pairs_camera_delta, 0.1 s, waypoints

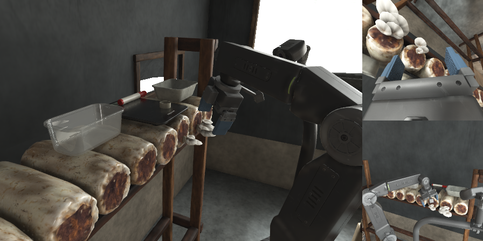R 86 -6 691, -29 78 55, 31 62 -72, 94. Camera 342, 3 -94 -35

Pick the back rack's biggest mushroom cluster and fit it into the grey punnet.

position x=+5 y=-11 z=+36 rotation rx=-5.5 ry=+14.8 rz=+9.9 grip=-5
